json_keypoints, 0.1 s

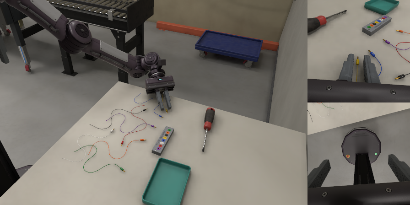R 307 11 316, 0 0 -100, 0 -100 0, 110. L 564 453 17, 68 -60 -42, -67 -75 0, 18. Camera 918 -193 624, -42 66 -63, 84 55 2
{"right": {"points": [307.7, 10.9, 435.5, 307.5, 75.6, 315.4, 307.4, -54.4, 315.7]}, "left": {"points": [482.9, 526.1, 68.0, 551.4, 439.5, 17.4, 576.5, 467.5, 17.3]}}

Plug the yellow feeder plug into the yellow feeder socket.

{"right": {"points": [307.5, 11.2, 435.5, 307.4, 76.0, 315.4, 307.4, -54.0, 315.6]}, "left": {"points": [482.8, 528.0, 63.9, 550.4, 440.7, 13.3, 575.8, 468.5, 13.3]}}
